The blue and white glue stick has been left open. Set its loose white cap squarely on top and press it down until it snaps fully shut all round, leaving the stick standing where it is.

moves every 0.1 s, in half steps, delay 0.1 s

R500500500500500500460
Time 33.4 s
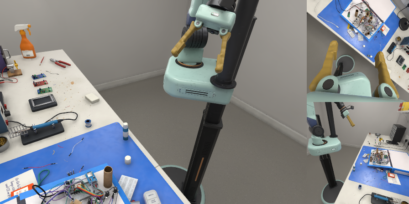C534 R529547362465583456414490550100e544496439

R492514503500502500460
R481538505500508497460
R468562507501512494500
R458582507502516493460
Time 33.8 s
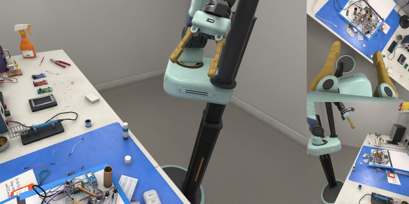C534 R526552363465583458416491553076e544496439

R453594508502518493482
R452596509502520493500
R453596508502520493500
R453596508502518493500
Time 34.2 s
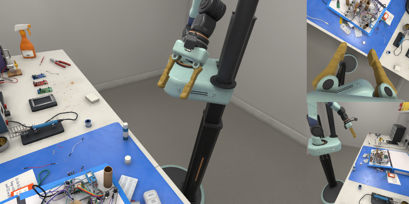C534 R516572364464586464423494563050e543497432

R453596508502518493500
R452596507502520493500
R454596505502520493500
R455596504502518493500
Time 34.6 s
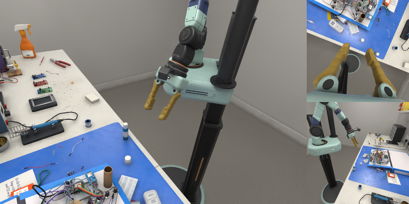C534 R506592366464589471432496573044e538501418

R457596503501518492500
R457598500501520492500
R456598499501520494500
R458596495501518494500
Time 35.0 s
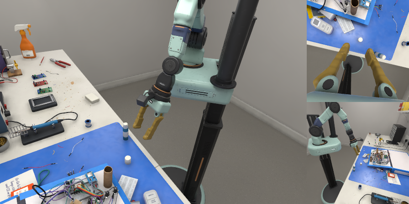C534 R497613366466591477443499582044e528513404

R464582492501516494500
R474562492500512497500
R485536494500506500500
R494512495500502500500
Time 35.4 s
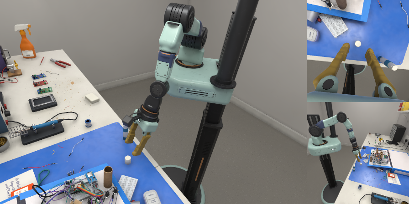C534 R491629365467593482451500587044e521527396

hold
hold
hold
hold
R493520498
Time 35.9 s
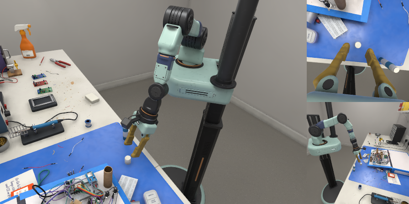C534 R490630365467593482452500588044e520529395

R485540494
R481550492
R483548491
R485536491
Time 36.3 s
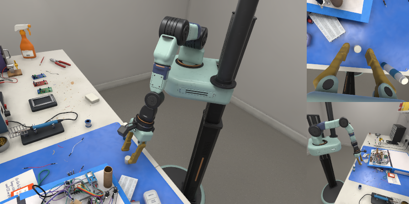C534 R488638364467593482452500588044e518536394

R491524495
R495510496
R499502498
hold
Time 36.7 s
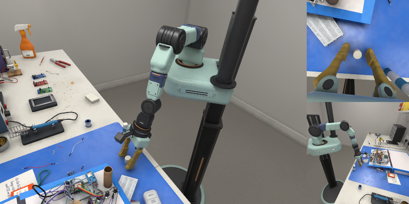C534 R486643363467593482452500588044e516542393

hold
R500500500500500500460
R500500500500500500460
R500500500500500500460
hold
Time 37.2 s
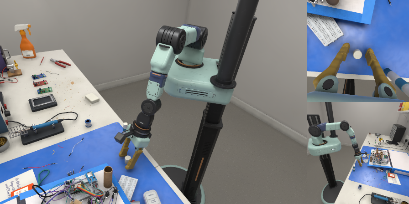C534 R486643363467593482452500588044e516542393

R500500500500500500470
hold
R501488502500504500500
R501468504500508500500
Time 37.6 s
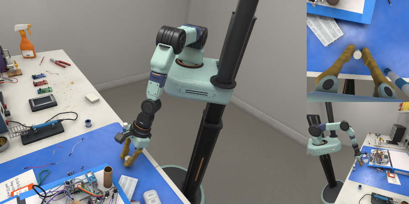C534 R486643363467593482452500588020e516542393

R498444514500514500500
R499424531500522500500
R500418553500526500500
R501428573500528500500
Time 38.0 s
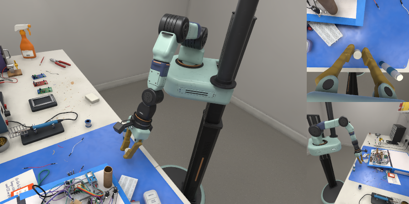C534 R486632365466593485461500592020e518532395

R500450588502528499500
R499470600503528500500
R500488591503524500500
R500502568503516500500
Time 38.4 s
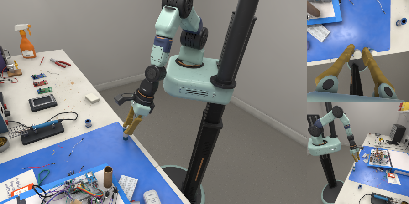C534 R486620382464593491479501598020e519518404

R501508540501510502500
hold
hold
hold
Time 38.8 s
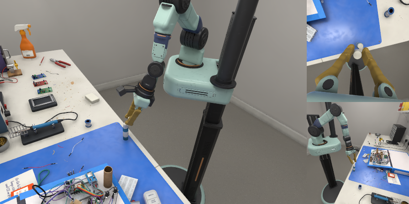C534 R486620391462592495487500599020e517517406

hold
R490500503
R481500505
R476502506
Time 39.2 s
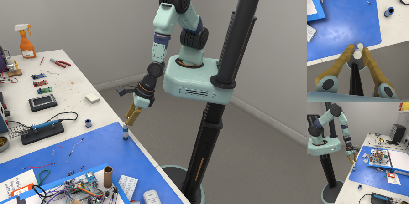C534 R485620391462592495487500599020e517517406

R478504504
R485508504
R491510502500500500500
R497510500
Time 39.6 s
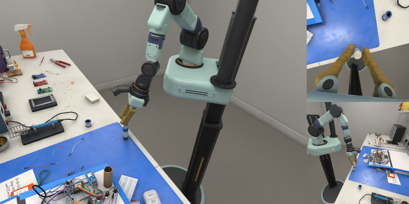C534 R481621392463593495487500599020e514518407

R500510500
R500512500
R500514500
R500516500
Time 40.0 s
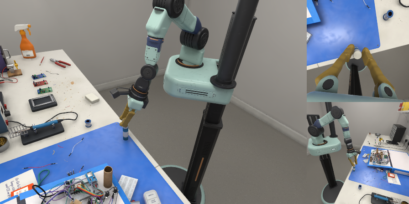C534 R480624392463593495487500599020e513520406

R500516500
R501514502
R500514500
R500514500
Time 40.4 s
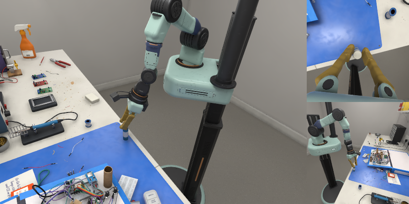C534 R480627392463593495487500599020e511523405

R500516500
R500516500
hold
R500510500
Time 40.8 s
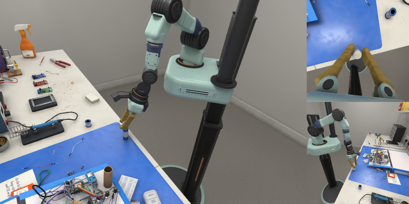C534 R480627392462592494487501599020e511523405

R500506500
R500504500
hold
R500504500
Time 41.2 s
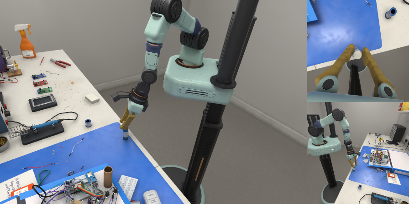C534 R480627392462592495487500599020e511523405

hold
R500500500500500500500
hold
hold
hold
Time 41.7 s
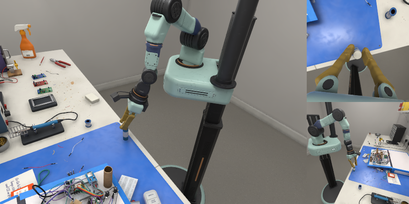C534 R480627392462592495487500599020e511523405

R500500500500500500539
hold
hold
hold
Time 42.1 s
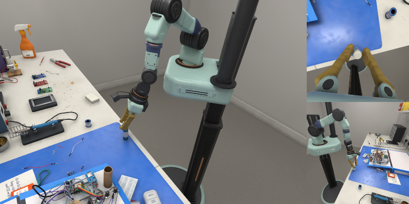C534 R480627392462592495487500599032e511523405

hold
hold
hold
R510482503
R521456504502500499500
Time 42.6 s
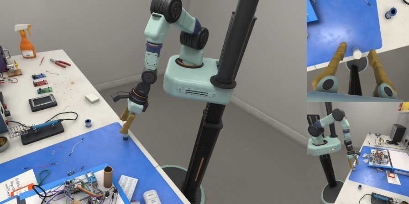C534 R480627392462592495487500599060e511523405

R531428504
R538410506
R540408507
R538416506
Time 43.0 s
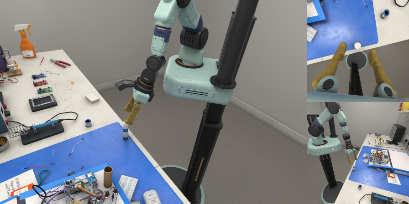C534 R486613393462593495487500599060e520511411

R525448503
R511480501
hold
hold
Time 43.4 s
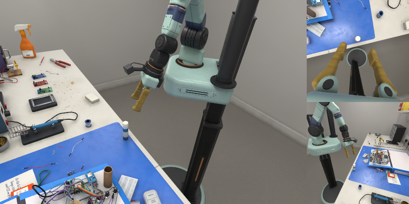C534 R492601394463593495487500599060e529503418

hold
hold
hold
hold
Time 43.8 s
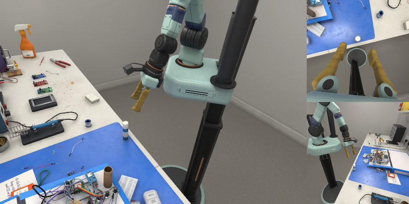C534 R491602394463593495487500599060e529503418

hold
hold
hold
hold
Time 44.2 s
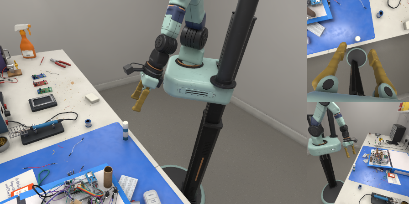C534 R491602394463593495487500599060e528503418

hold
hold
hold
hold
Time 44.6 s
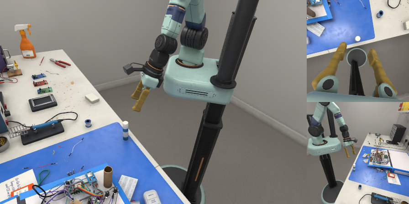C534 R491602394463593495487500599060e528503418

done
